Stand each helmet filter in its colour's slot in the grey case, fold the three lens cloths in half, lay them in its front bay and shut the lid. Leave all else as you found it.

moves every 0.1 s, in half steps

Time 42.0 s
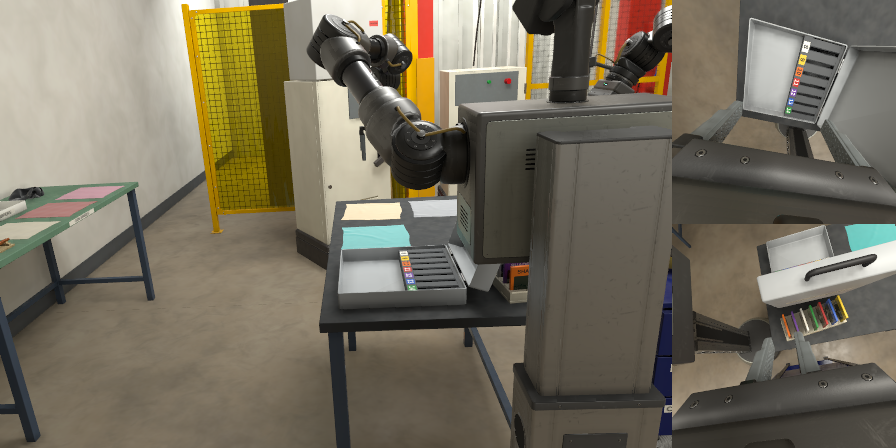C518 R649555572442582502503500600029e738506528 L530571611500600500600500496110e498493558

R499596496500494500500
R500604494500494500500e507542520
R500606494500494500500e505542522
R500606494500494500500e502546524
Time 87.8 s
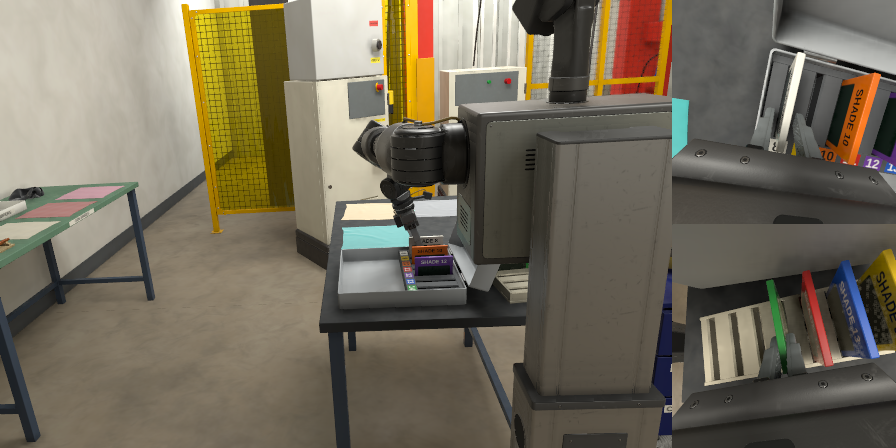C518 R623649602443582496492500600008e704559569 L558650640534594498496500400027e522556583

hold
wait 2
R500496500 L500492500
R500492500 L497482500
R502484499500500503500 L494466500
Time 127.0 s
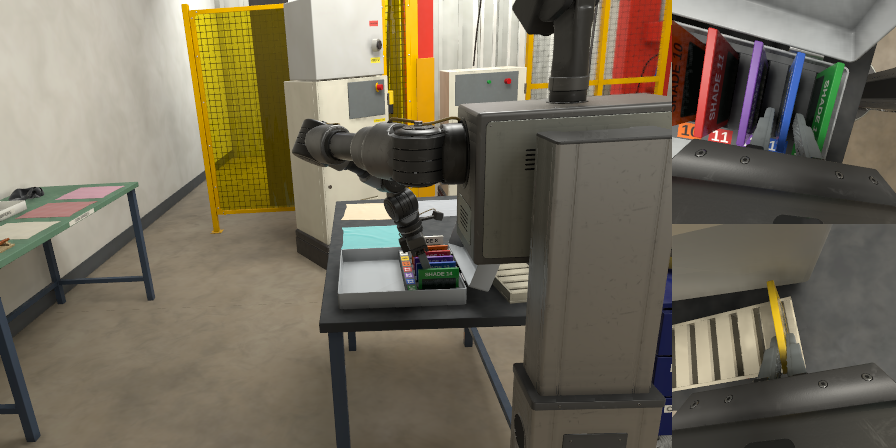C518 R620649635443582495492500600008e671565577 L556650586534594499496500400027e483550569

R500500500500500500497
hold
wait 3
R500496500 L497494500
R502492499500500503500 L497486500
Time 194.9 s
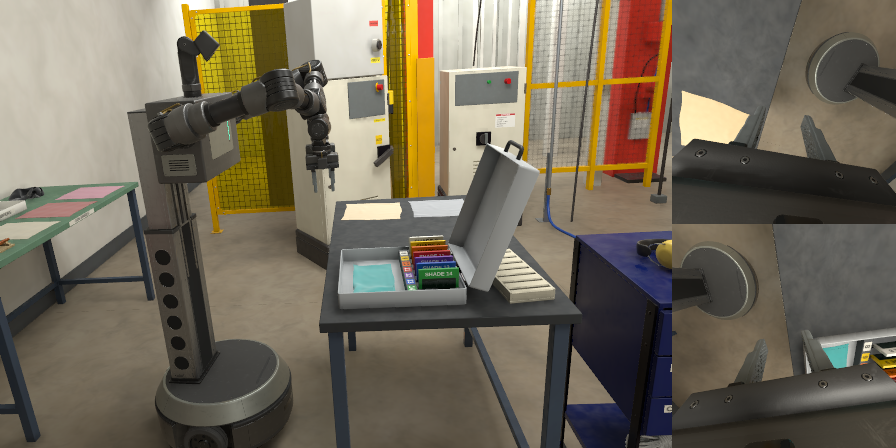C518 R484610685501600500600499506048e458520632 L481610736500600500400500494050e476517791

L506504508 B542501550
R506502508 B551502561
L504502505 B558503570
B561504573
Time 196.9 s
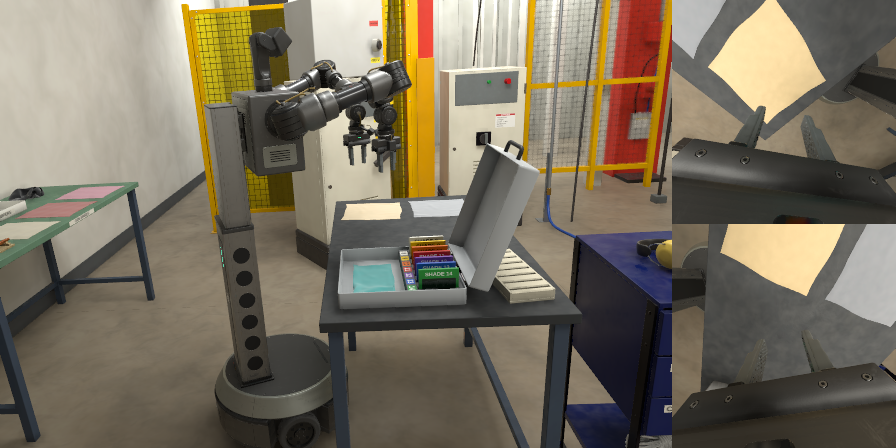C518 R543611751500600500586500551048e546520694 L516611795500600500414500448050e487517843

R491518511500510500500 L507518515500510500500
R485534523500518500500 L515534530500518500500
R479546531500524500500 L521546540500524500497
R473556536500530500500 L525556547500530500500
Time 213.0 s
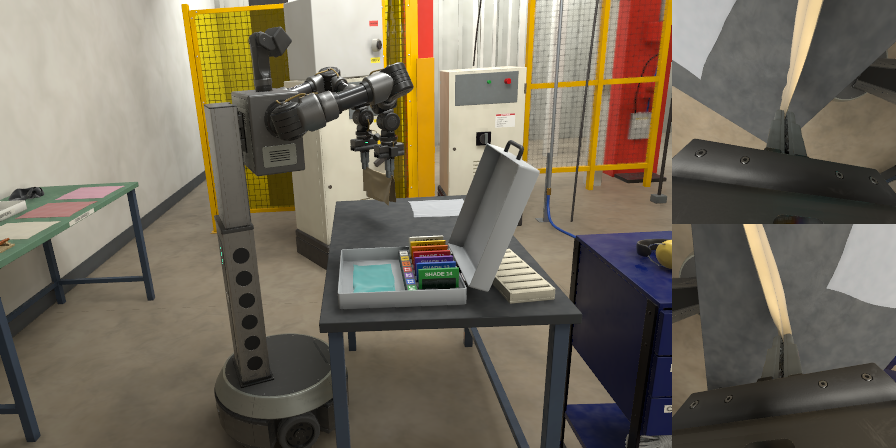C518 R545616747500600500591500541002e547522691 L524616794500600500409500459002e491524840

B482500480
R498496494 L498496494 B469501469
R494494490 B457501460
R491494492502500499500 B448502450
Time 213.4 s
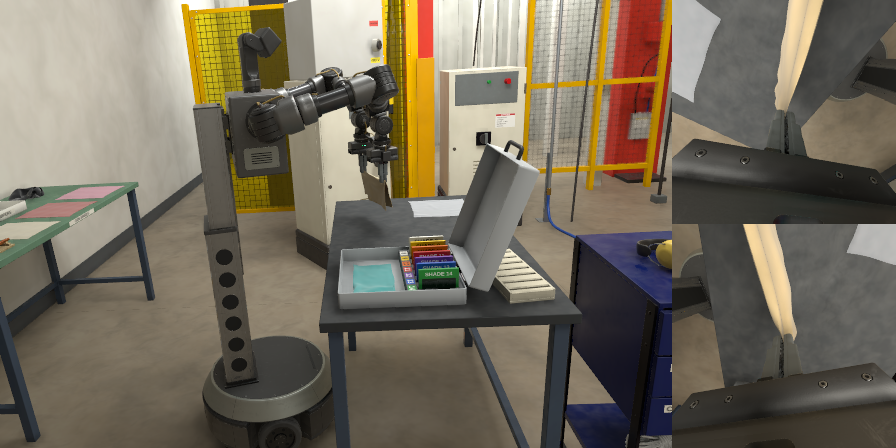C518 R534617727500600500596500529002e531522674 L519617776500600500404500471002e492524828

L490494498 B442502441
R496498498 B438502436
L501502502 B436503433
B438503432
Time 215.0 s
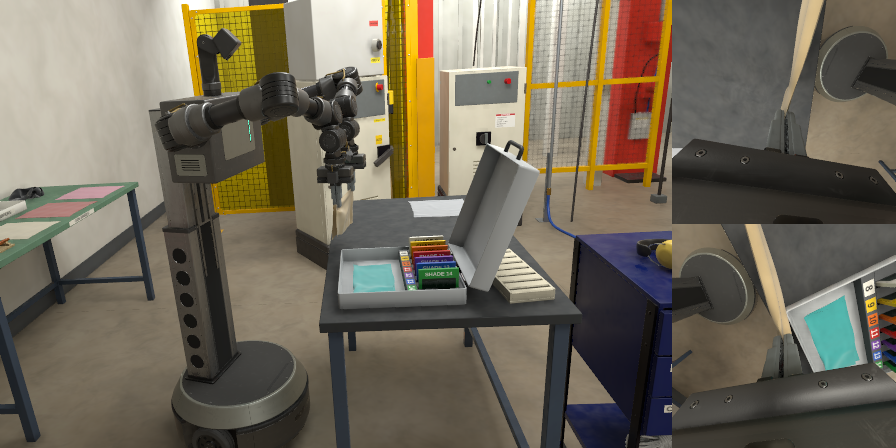C518 R494616648500600500596500472002e459522607 L509616697500600500404500527002e509524758

B562495428
B561495432
B557496436
B550497444
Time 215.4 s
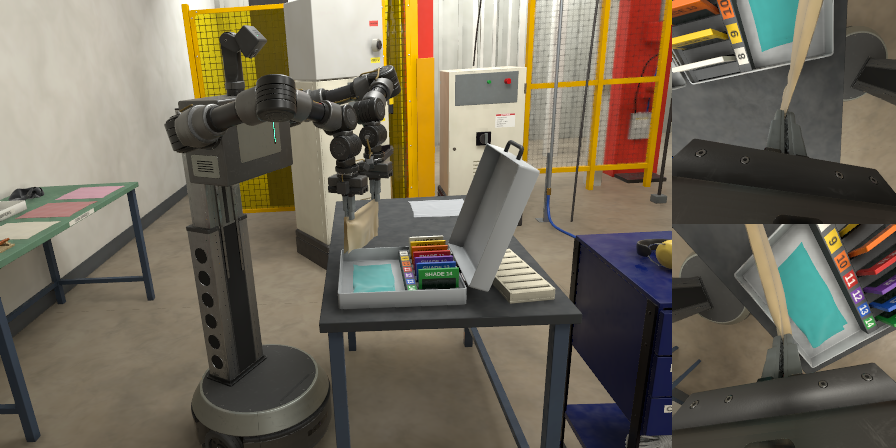C518 R503617614500600500588500453002e459522582 L527616660500600500411500547002e540524719

B541497453
L497498505 B529498466
R495496507 B517499483
R498494510 L496496511
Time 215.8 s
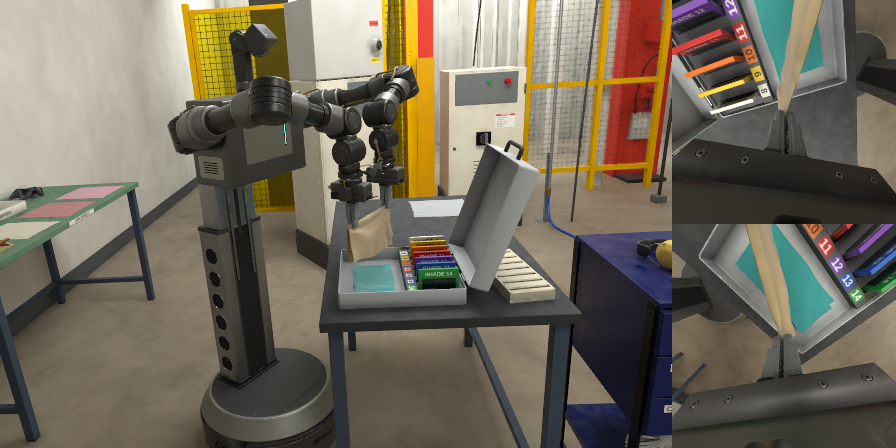C518 R504617600500600501584500446002e457522568 L532617643500600500416500554002e552524696

hold
L499496508500500500500
hold
hold
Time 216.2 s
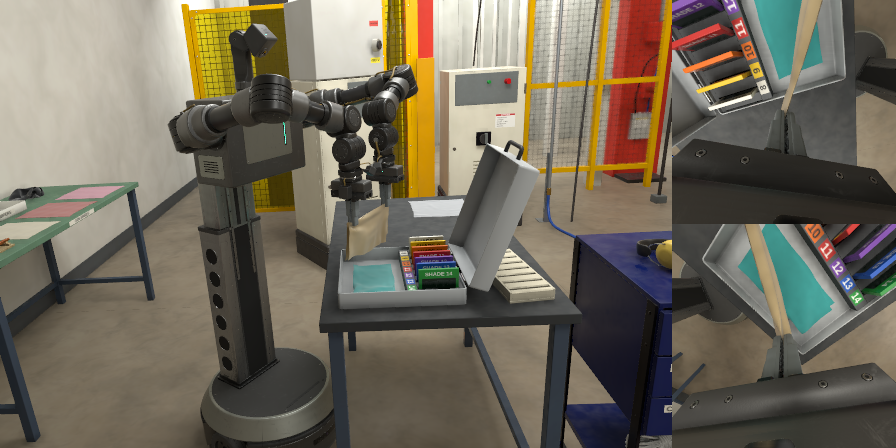C518 R504616601500600500584500446002e458522569 L532616645500600500416500554002e553524697

hold
hold
hold
hold
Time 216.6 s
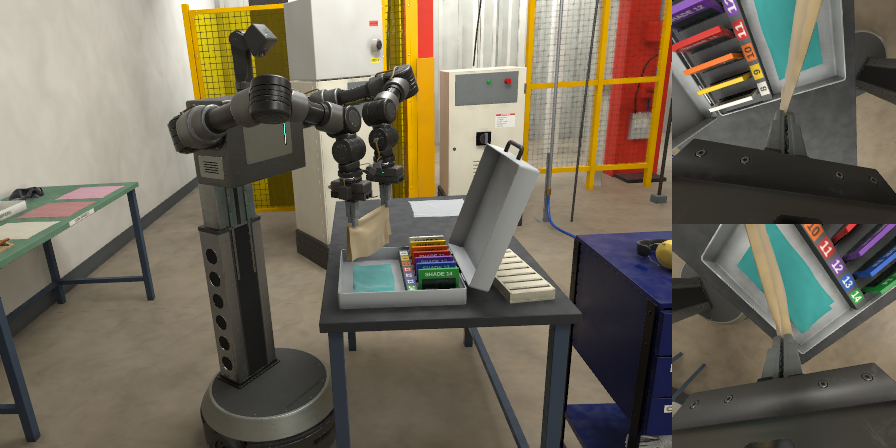C518 R504616601500600500584500446002e457522569 L532616644500600500416500554002e552524696

hold
hold
hold
hold
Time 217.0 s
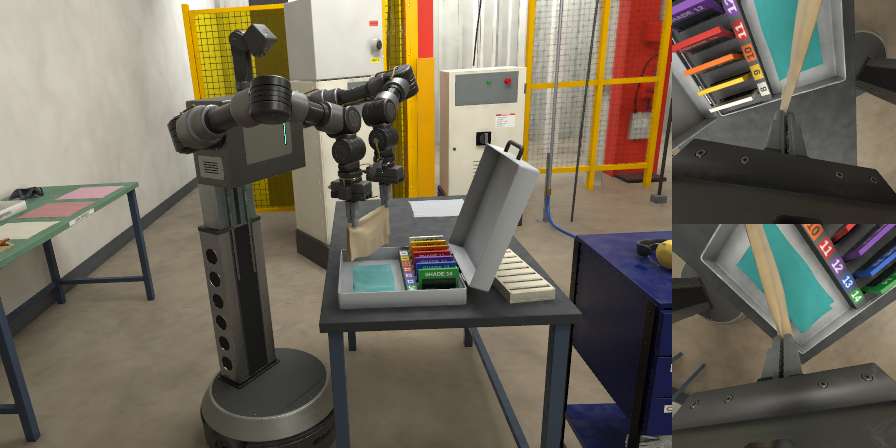C518 R504616600500600500584500446002e457522569 L532616644500600500416500554002e552524696

hold
hold
hold
hold
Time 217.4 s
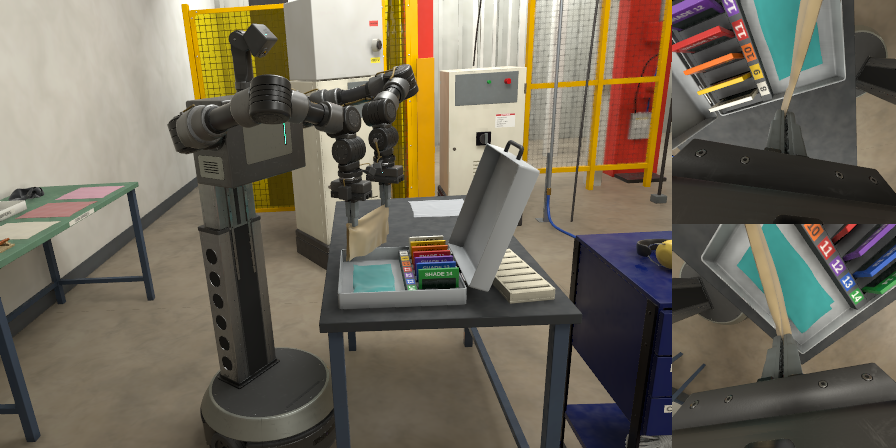C518 R504616601500600500584500446002e457522569 L532616644500600500416500554002e552524696

hold
hold
hold
hold
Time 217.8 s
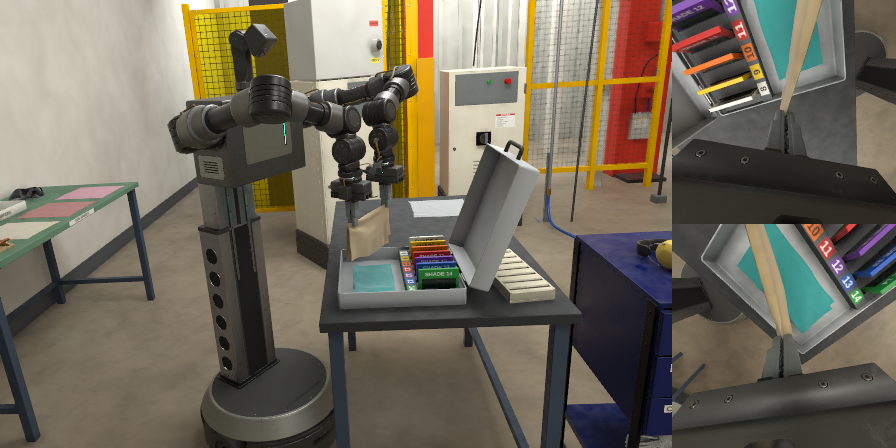C518 R504616601500600500584500446002e457522569 L532616644500600500416500554002e552524696

hold
hold
hold
hold
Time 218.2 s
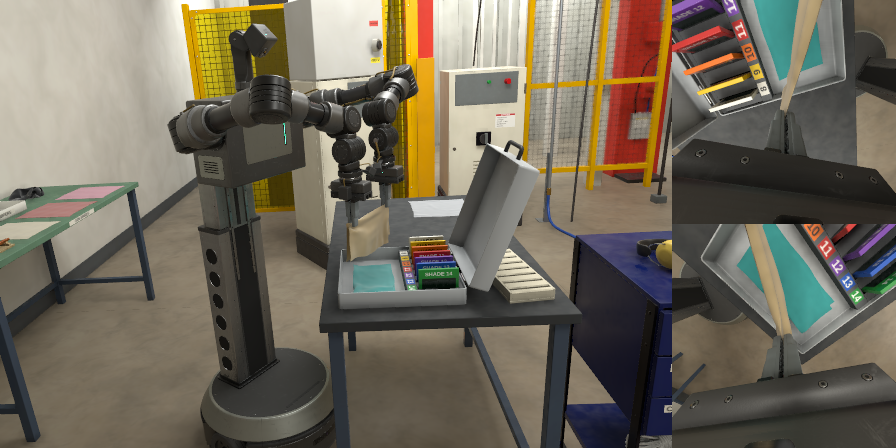C518 R504616601500600500584500446002e457522569 L532616644500600500416500554002e552524696

hold
hold
hold
hold
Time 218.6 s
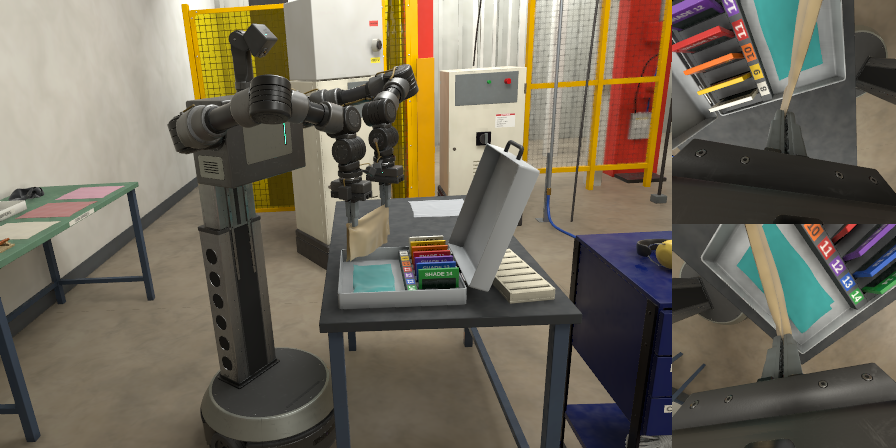C518 R504616601500600500584500446002e457522569 L532616644500600500416500554002e552524696

hold
hold
hold
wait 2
R507500496500496500500 L500500497500496500500
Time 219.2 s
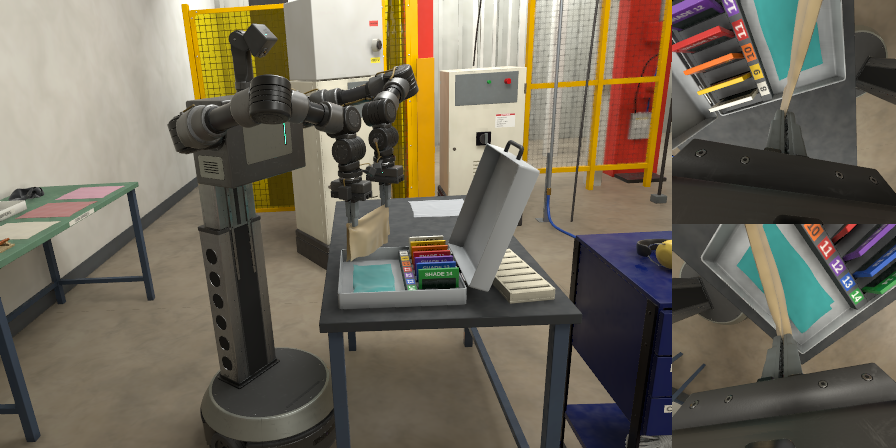C518 R504616601500600500584500446002e457522569 L532616644500600500416500554002e552524696

R513500491500492500500 L500500494500492500500
R525500484500484500500 L501500492500486500500
R537502476500478500500 L501502489500480500500
R546502471500474500500 L501502486500474500500e494492490
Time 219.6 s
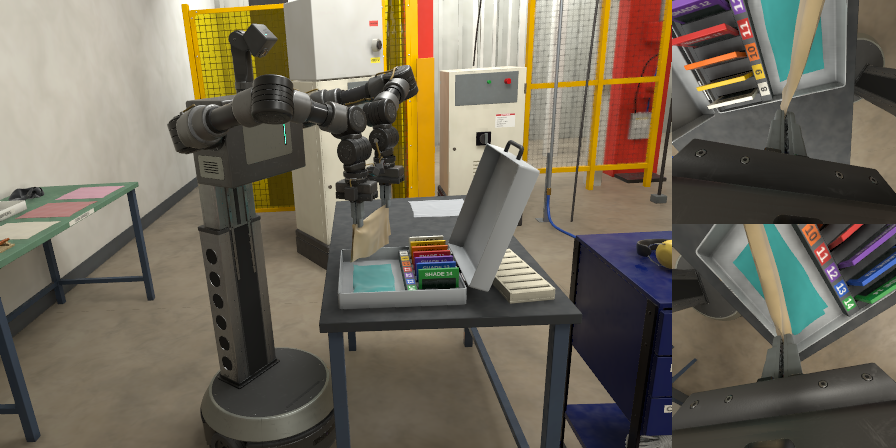C518 R508616598500600500588500453002e459523571 L532616643500600500412500548002e552525695

R551502470500472500500 L503502485500472500500e489484483
R551500467499472498500 L503500485500472500500e490488485
R551502467499472498500 L500502484500470500500e494500487
R552502469499472498500 L500502484500470500500
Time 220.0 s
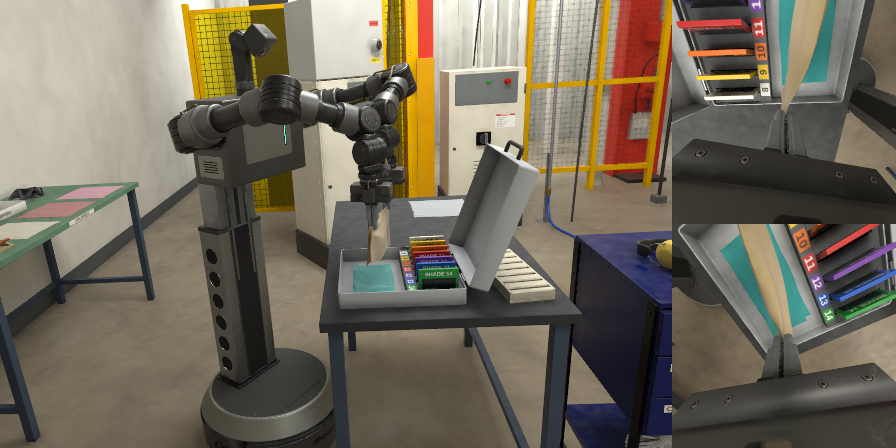C518 R519617591500600500596500473002e463523576 L532617639500600500404500527002e550523692

R551504470500470500500 L503504485500472500500
R548506470500474500500 L505508485500474500500
R542512472499478498500 L505514485500478500500
R533522477499486498500 L510522484500486500500
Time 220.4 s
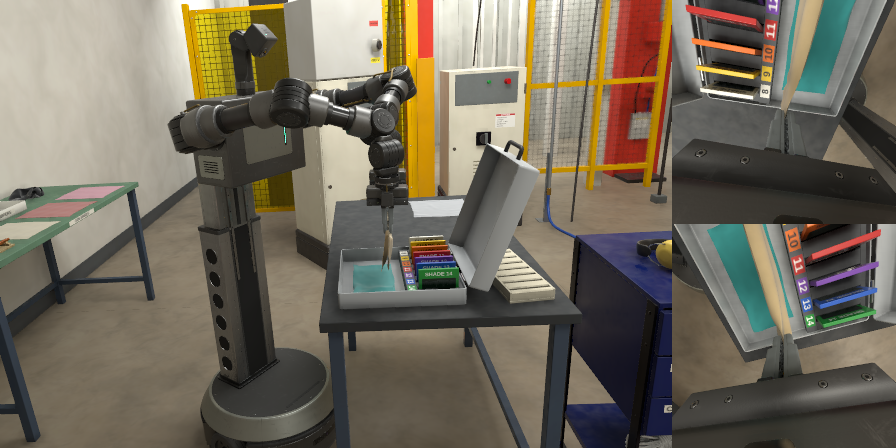C518 R529618585500600500600500491002e469527584 L533618636500600500400500509002e550525690

R526532481499492498500 L512530487500492500500
R520540486e517548517 L514538488
R514542488e513552512 L513542491
R508544494e509552511 L509544495
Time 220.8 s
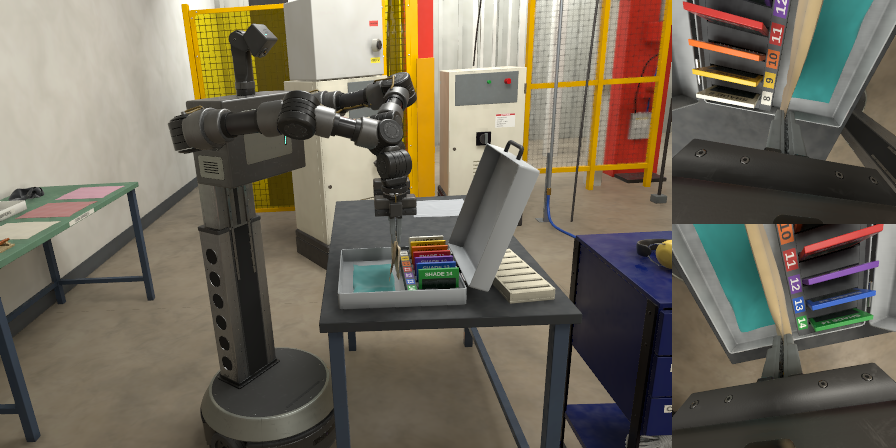C518 R533626582500600500600500495002e473536588 L536626634500600501400499505002e550531687

R505540496 L506540498499500498500
R503530500 L501530502
R502518499 L500518500
R500508500 L498510501
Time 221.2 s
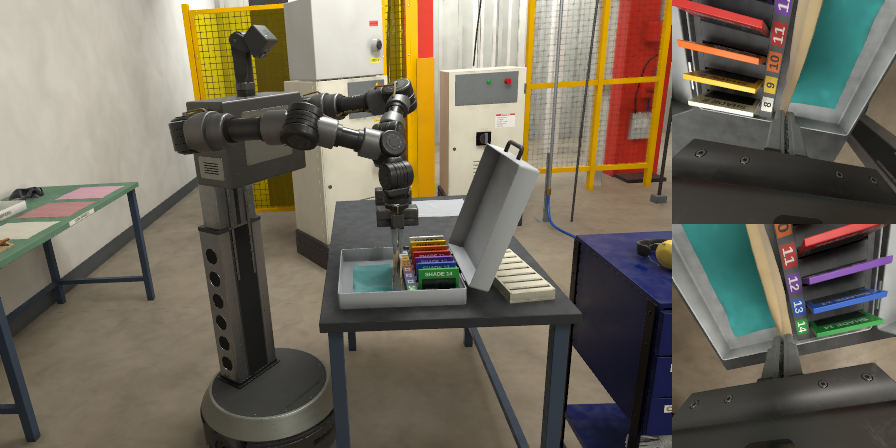C518 R534632582500600500600500495002e474542589 L537632633500600500400500505002e550535686

hold
hold
hold
R500500500
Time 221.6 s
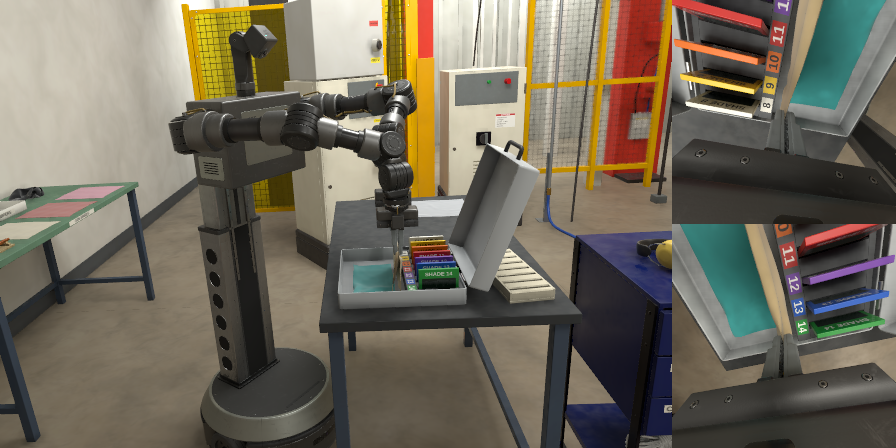C518 R534632582500600500600500495002e474542589 L536633633500600500400500506002e550536686

hold
hold
hold
hold
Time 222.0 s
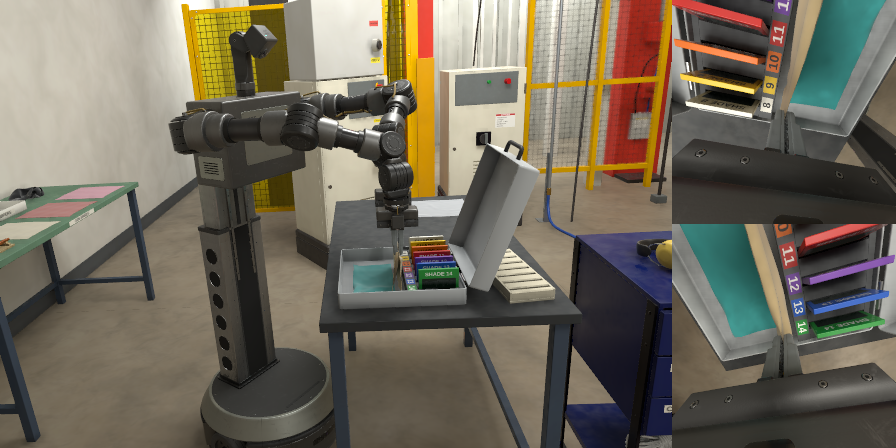C518 R534633582500600500600500495002e474542589 L536633633500600500400500506002e550536686

hold
hold
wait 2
R499502498 L500502500
R497506500 L498506501
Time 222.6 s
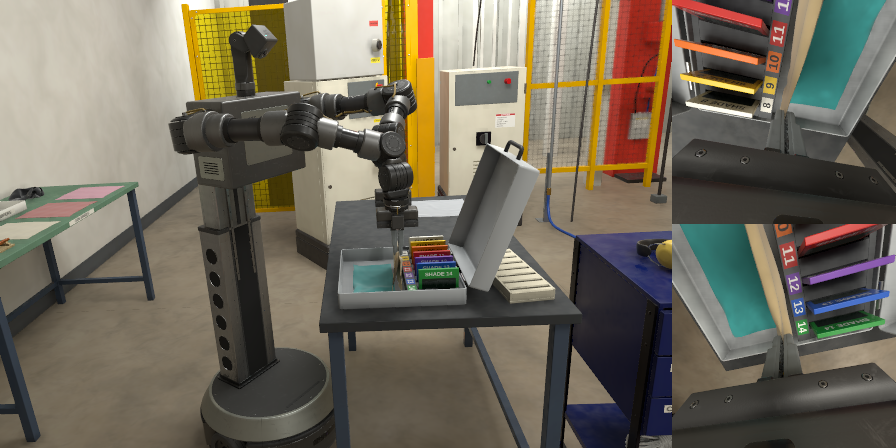C518 R534633582500600500600500495002e474542589 L537633633500600500400500506002e550536686

R494512500 L496512501
R493516501 L493516501
R487518500500500497500 L487518500500500497500
R482518500499500496500 L483516501500500494500e493502485
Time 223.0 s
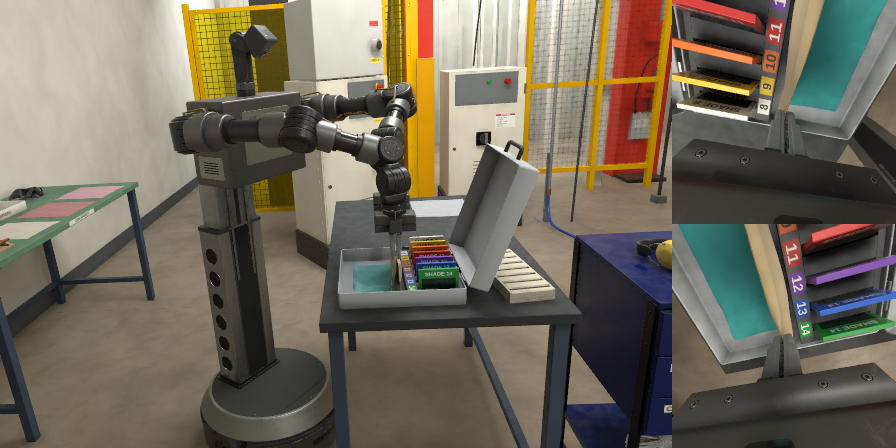C518 R532636582501600500600499495002e473544587 L535636633501600500400501506002e550538686

R475514498498500491500 L474512501499500490500
R472510501500500487500 L470510502500500487500
R467508502501500486500 L467510504500500487500
R470508502500500487500 L469510503500500487500
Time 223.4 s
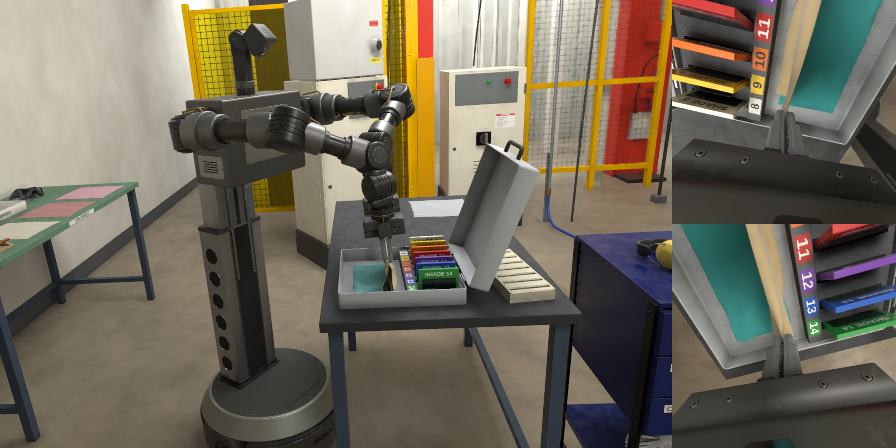C518 R526638582509600499599491494002e466542575 L529638634509600499401509506002e547538681

R470510502500500487500 L470512502500500487500
R470514502500500487500 L470514502500500487500
R470516502498500486500 L471514503498500486500
R470516502498500486500 L471516503500500484500
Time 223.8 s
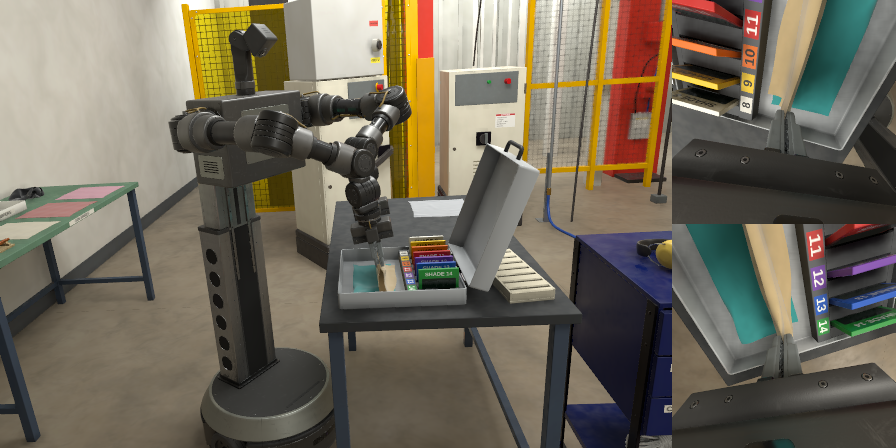C518 R520641583519598498598481495002e458543565 L523641634519598498402519506002e543540675

R470516502501500486500 L471518503500500484500
R473518502501500486500 L473518502500500487500
R474522501500500487500 L474520501500500487500
R474522501498500486500 L476522502500500487500
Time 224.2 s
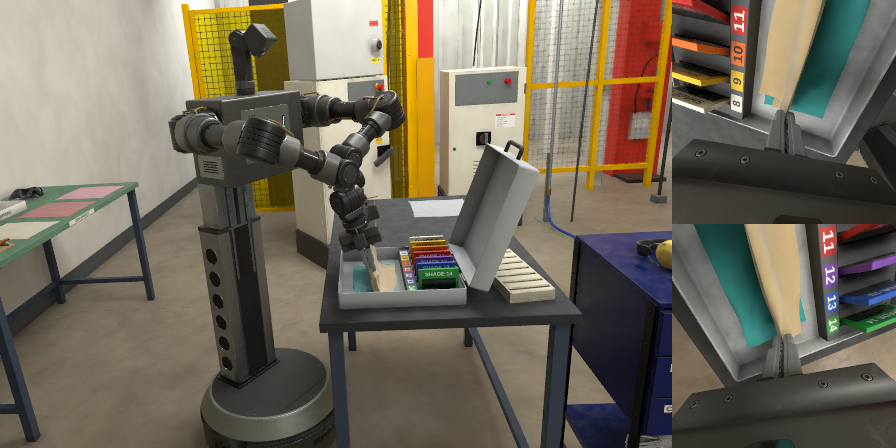C518 R515645583528596498596472495002e451546558 L518645634528596498404528506002e537544668

R477522501498500486500 L476524502500500484500e451504452
R477524501498500486500 L476524502500500484500e447500450
R476526499500500487500 L477524501500500484500e446508452
R479524500500500487500 L480522501500500487500e456516464
